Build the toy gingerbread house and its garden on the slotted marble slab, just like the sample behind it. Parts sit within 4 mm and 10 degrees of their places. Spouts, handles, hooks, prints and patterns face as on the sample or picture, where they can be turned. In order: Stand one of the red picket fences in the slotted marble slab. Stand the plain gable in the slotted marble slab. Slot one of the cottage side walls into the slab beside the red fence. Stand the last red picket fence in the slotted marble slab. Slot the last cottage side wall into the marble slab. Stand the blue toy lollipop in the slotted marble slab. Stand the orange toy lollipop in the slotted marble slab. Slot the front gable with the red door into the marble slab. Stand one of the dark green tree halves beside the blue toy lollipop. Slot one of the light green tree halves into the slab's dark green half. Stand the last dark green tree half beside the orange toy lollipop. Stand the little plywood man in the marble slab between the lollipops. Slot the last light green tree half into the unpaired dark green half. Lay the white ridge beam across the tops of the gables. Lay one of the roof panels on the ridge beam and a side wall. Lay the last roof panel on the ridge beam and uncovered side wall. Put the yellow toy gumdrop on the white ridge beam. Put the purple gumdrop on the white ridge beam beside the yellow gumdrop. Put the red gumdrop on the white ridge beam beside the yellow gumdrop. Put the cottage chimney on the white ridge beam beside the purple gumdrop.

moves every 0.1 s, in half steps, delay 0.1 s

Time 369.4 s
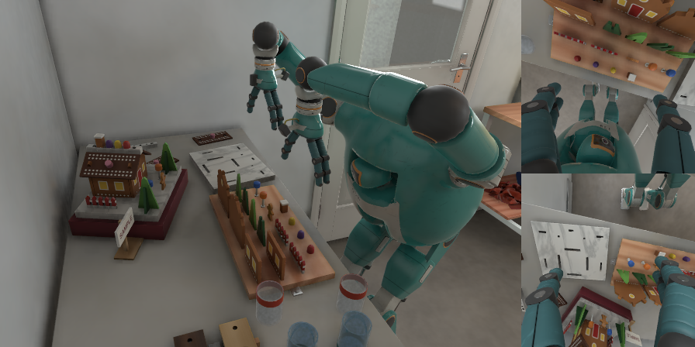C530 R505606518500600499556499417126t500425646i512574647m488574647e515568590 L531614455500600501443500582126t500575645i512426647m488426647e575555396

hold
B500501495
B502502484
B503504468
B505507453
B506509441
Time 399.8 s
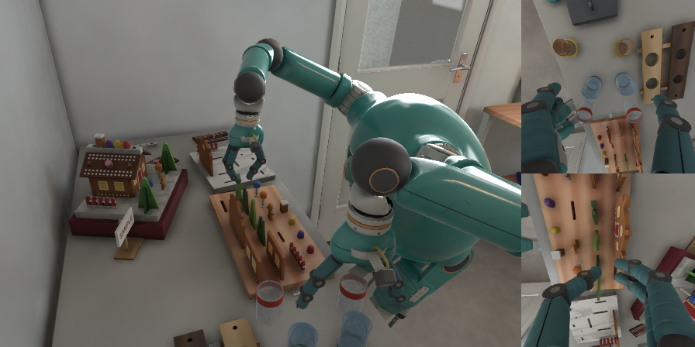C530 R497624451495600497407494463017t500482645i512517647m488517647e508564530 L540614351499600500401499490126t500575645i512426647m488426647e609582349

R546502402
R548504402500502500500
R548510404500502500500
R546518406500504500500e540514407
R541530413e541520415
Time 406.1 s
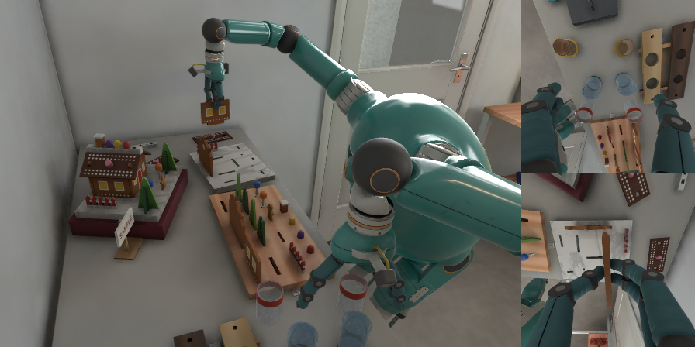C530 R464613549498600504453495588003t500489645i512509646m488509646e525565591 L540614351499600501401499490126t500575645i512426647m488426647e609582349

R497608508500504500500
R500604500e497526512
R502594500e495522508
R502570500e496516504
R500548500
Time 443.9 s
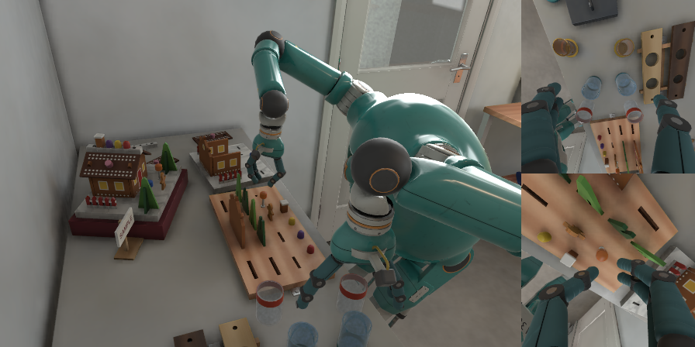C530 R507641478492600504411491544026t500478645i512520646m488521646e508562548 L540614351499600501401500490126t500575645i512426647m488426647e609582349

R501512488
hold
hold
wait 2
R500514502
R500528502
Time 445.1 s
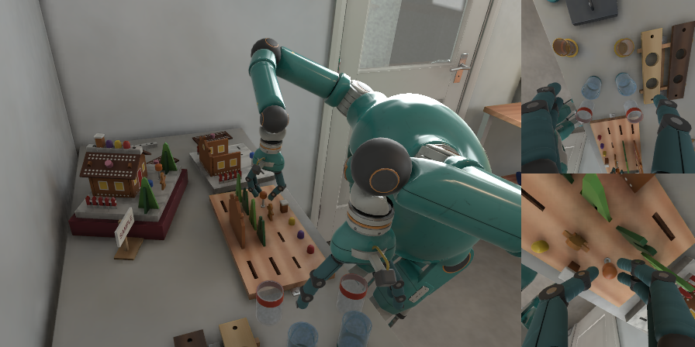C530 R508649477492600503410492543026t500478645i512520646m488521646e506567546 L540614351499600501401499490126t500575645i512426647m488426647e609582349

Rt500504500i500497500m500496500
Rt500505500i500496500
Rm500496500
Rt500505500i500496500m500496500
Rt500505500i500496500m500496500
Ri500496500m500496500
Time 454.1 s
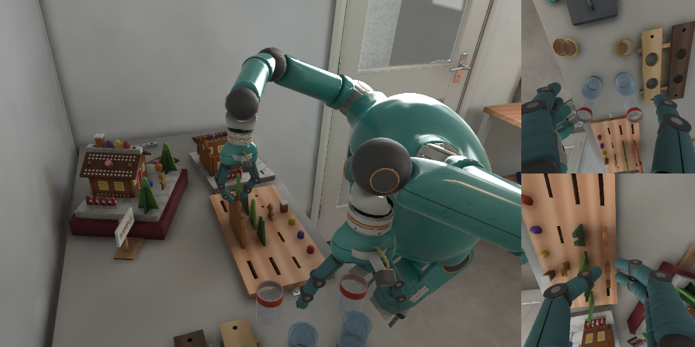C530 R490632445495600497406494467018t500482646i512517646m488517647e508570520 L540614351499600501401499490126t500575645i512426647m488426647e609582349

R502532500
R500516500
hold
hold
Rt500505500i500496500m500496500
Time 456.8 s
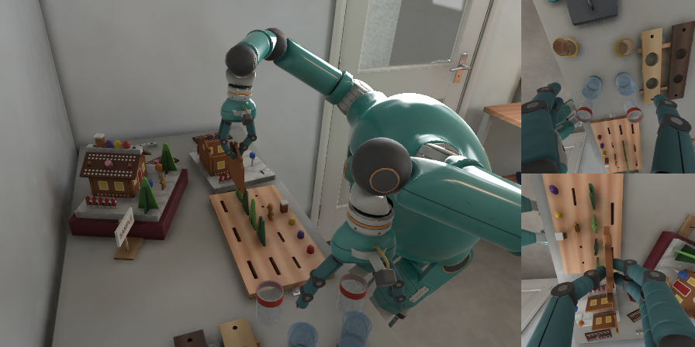C530 R488610478495600497407494463002t500491645i512511646m488510647e511559552 L540614351499600501401499490126t500575645i512426647m488426647e609582349

R495482606
R493482606502496498500
R493482608502496498500
R493484608
R493484608502496500500e539510580
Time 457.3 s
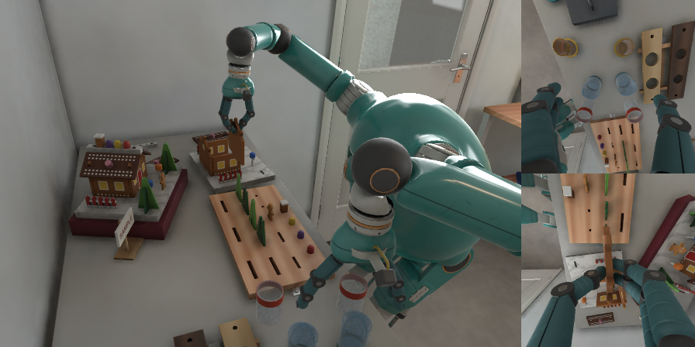C530 R486606504495600497409494460002t500491645i512511646m488510647e518561577 L540614351499600501401499490126t500575645i512426647m488426647e609582349

R493482606e542508572
R493482606500496500500e542514568
R493490606e543520564
R494516600502496498500e541526560
R495542586
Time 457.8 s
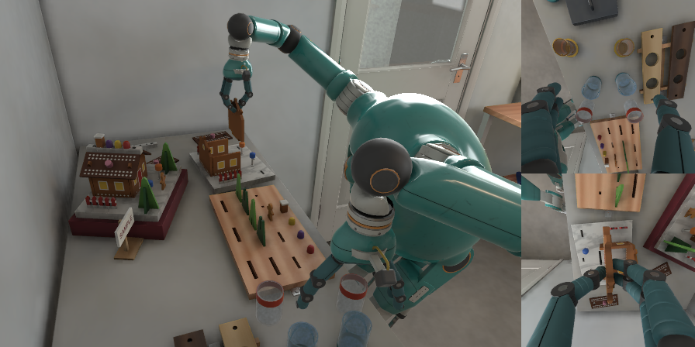C530 R484602533495600497410494457002t500491645i512511646m488510647e530566595 L540614351499600501401499490126t500575645i512426647m488426647e609582349

R497574558502498500500
R499594530
R501598512
R500590504
R500570500
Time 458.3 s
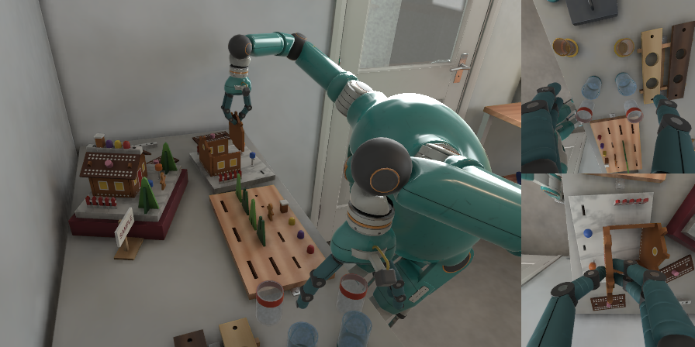C530 R483624544495600498411494455002t500491645i512511646m488510647e534574603 L540614351499600501401499490126t500575645i512426647m488426647e609582349

R500546498
R500520500
R500506500
hold
hold
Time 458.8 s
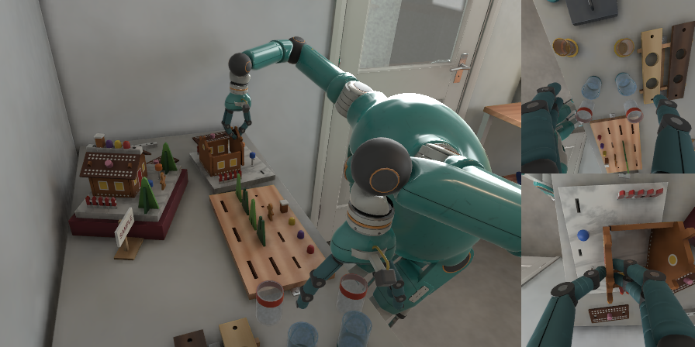C530 R483633544495600498411494456002t500491645i512511646m488510647e534576604 L540614351499600501401499490126t500575645i512426647m488426647e609582349

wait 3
R498500498498496502500
R494502496
R496506498498496502500
R498508500
R500510500
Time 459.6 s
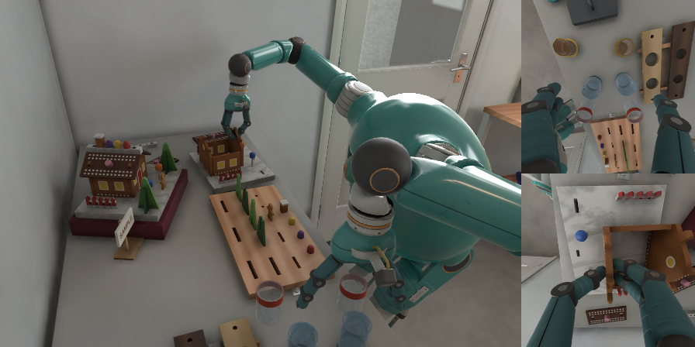C530 R482634544494600496412492453002t500491645i512511646m488510647e534576604 L540614351499600501401499490126t500575645i512426647m488426647e609582349

R500512500e500496498
R500514500
R500512498
R500508500
hold
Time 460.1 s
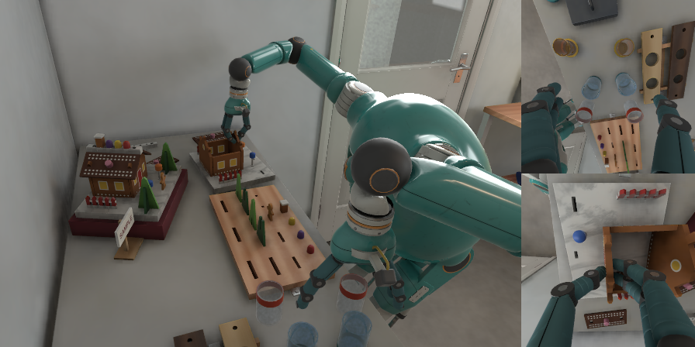C530 R482637543493600496412492453002t500491645i512511646m488510647e534576604 L540614351499600501401499490126t500575645i512426647m488426647e609582349

Rt500515493m500488494
hold
Rt500511495i500491496m500491496
Rt500504499i500497499m500497499
Rt500499500i500501500m500501500
Rt500498500i500502500m500502500
Rt500497500i500503500m500503500
Rt500496500i500504500m500504500
Rt500494500i500504500m500504500
Rt500496500i500502500
Rm500501500
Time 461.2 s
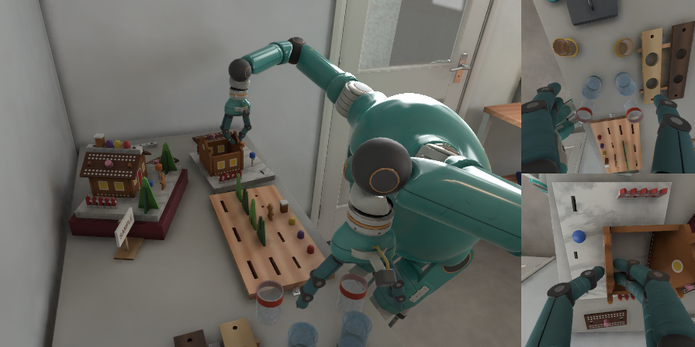C530 R482637544494600496412492453014t500484646i512516647m488515647e534576604 L540614351499600501401499490126t500575645i512426647m488426647e609582349

hold
R500498500
R500484500
R500466498
R501446492500502500500
R502436480500502498500
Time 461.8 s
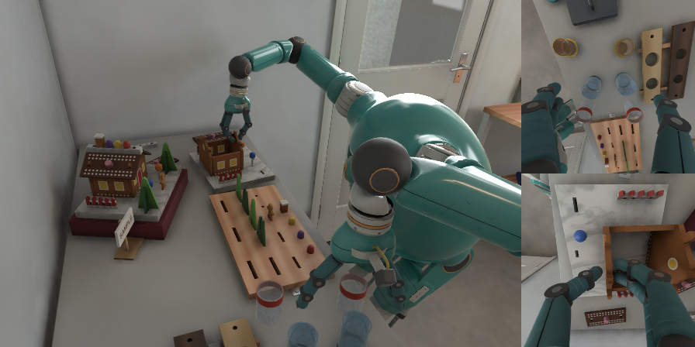C530 R482632543493600496412492453016t500483646i512516647m488516647e534575603 L540614351499600501401499490126t500575645i512426647m488426647e609582349

R509456447502504496500
R514488411502504494500e450476446
R515508393502506494500e442476431
R515512391502506496500
R517516393502506494500
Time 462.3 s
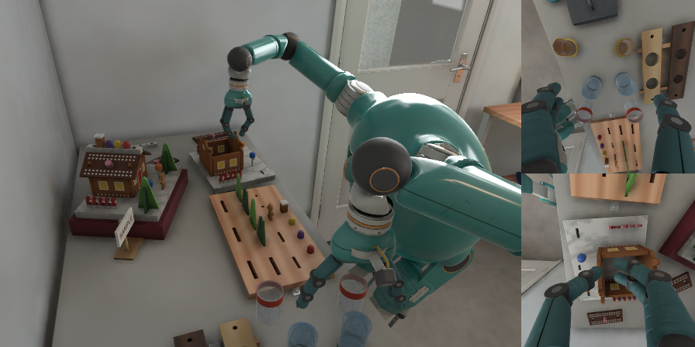C530 R485626524497600498410497457016t500483646i512516647m488516647e521569589 L540614351499600500401499490126t500575645i512426647m488426647e609582349

R517516395502506494500
R517516395502506494500e453490410
R517518395500506496500e460492406
R517518395500506496500e466496407
R515520397501506494500e470502403
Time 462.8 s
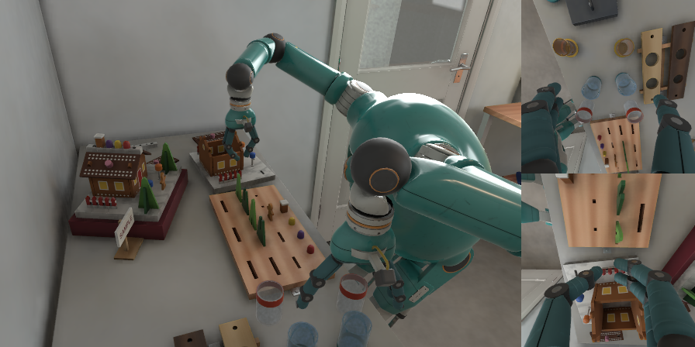C530 R491631492503600501407503463016t500483646i512516647m488516647e509567564 L540614351499600500401499490126t500575645i512426647m488426647e609582349

R514522403502506494500
R513524415502504496500
R509524443500502498500
R505524468498502498500
R501514488498502500500
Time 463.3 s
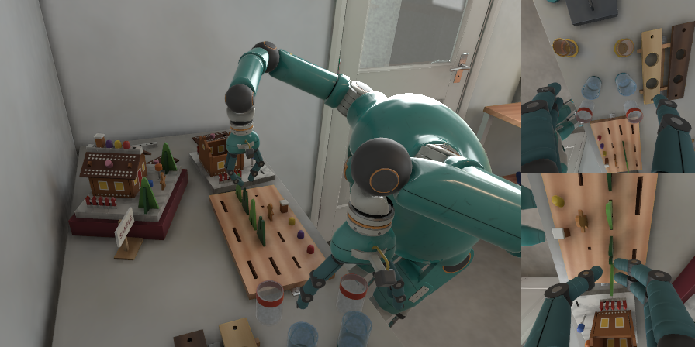C530 R494637473507600503406507466016t500483646i512516647m488516647e504570545 L540614351499600501401499490126t500575645i512426647m488426647e609582349

hold
hold
hold
hold
R500516500
R500534500
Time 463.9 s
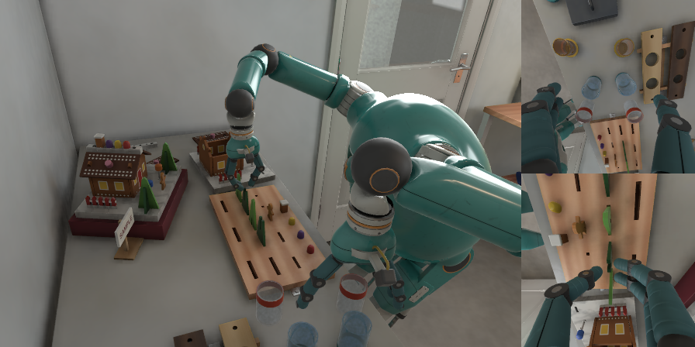C530 R494639472507600502406507467016t500483646i512516647m488516647e504571545 L540614351499600501401499490126t500575645i512426647m488426647e609582349

R500552502
R500556500e492520495
R502550500
R500536500
R500520500
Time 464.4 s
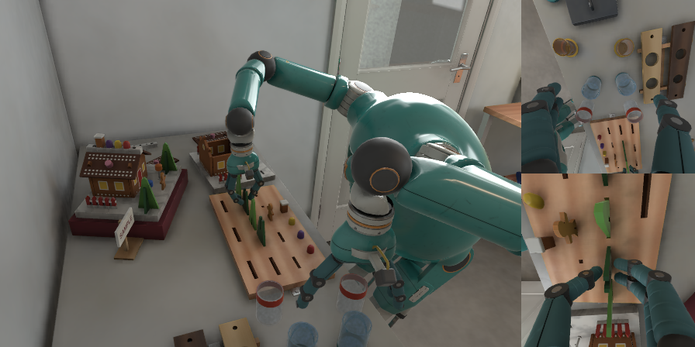C530 R494652473507600502406507467016t500483646i512516647m488516647e502577544 L540614351499600501401499490126t500575645i512426647m488426647e609582349

R500506500
hold
Rt500506500i500495500m500495500
hold
Rt500506500i500495500m500495500
